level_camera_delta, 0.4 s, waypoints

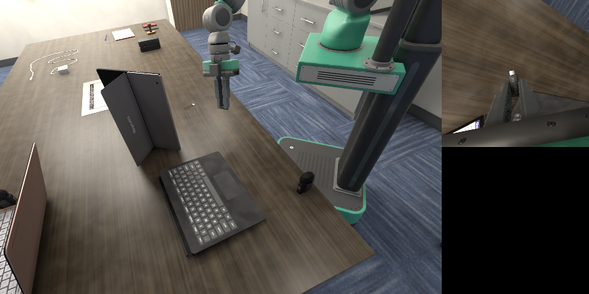R -21 450 673, 1 93 -35, 87 -18 -45, 14. Camera 570, -5 70 72, 100 7 0

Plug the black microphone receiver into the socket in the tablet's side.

R419408563457496523486
